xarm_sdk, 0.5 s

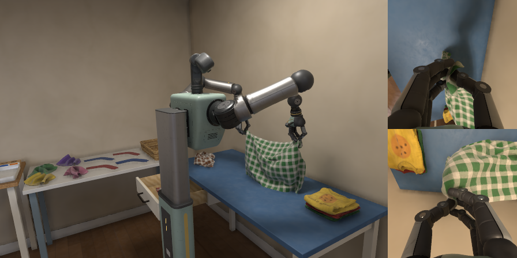R 603 -216 1169, 19 0 -98, -12 99 -3, 0, tips 0 -4 142, 23 1 143, 0 13 147, -23 -1 142. L 547 189 1151, 18 0 -98, 97 -18 18, 1, tips 0 5 141, 23 -6 144, 0 -13 147, -23 -4 143. Base. Camera -647 -1148 1559, 49 84 -21, 86 -51 -5
right.set_servo_cartesian([603.2, -216.4, 1168.7, -178.3, 11.1, -172.7])
right.set_gripper_position(0)
right.move_thumb(0.0, -3.6, 141.5)
right.move_index(23.0, 0.8, 142.7)
right.move_middle(0.0, 12.7, 146.8)
right.move_ring(-23.0, -1.5, 142.4)
left.set_servo_cartesian([546.7, 188.6, 1151.4, 169.8, -1.8, 80.1])
left.set_gripper_position(4)
left.move_thumb(0.0, 5.0, 141.3)
left.move_index(23.0, -5.6, 144.2)
left.move_middle(0.0, -13.2, 146.6)
left.move_ring(-23.0, -4.0, 143.2)
base.move(0.0, 0.0, 0.0)

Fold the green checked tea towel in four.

right.set_servo_cartesian([609.0, -245.3, 1225.6, -177.2, 14.0, -171.1])
right.move_thumb(0.0, 11.3, 132.6)
right.move_index(23.0, -2.5, 141.0)
right.move_middle(0.0, -3.3, 141.0)
right.move_ring(-23.0, -3.0, 141.7)
left.set_servo_cartesian([587.6, 191.9, 1221.6, 166.3, -3.8, 75.5])
left.set_gripper_position(0)
left.move_thumb(0.0, -9.7, 133.1)
left.move_index(23.0, 0.8, 141.2)
left.move_middle(0.0, 1.5, 141.0)
left.move_ring(-23.0, 0.5, 141.2)
